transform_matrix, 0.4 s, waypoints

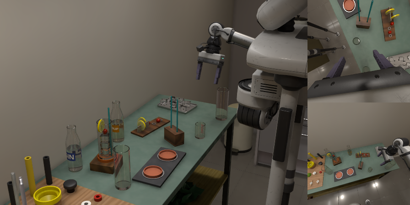R 537 -301 1116, 6 27 -96, 98 -18 1, 84. Base. Camera -40 1275 1701, 44 -81 -39, -88 -47 -1
matrix: 0.169 0.984 0.062 0.537 0.945 -0.180 0.272 -0.301 0.279 0.013 -0.960 1.116; gripper: 0.084
base: 0.000 0.000 0.000

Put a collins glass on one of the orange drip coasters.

matrix: 0.223 0.970 0.094 0.515 0.908 -0.241 0.343 -0.448 0.355 0.009 -0.935 1.076
